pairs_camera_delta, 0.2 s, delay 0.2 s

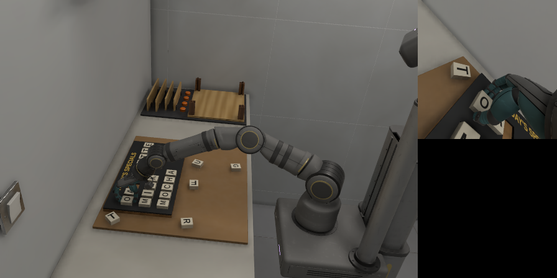R -291 214 1345, -7 85 52, -99 -10 4, 38, tips 12 12 105, 18 63 105, 4 63 105. Base. Camera 939, 6 -85 -52

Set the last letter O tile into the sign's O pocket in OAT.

position x=+1 y=-16 z=-9 rotation rx=+0.0 ry=+0.0 rz=+0.0 grip=+26 thumb thumb_x=+0 thumb_y=-12 thumb_z=+0 index index_x=+0 index_y=+16 index_z=+0 middle middle_x=-1 middle_y=+15 middle_z=+0 | base forward=+0 left=+0 turn_left=+0.0
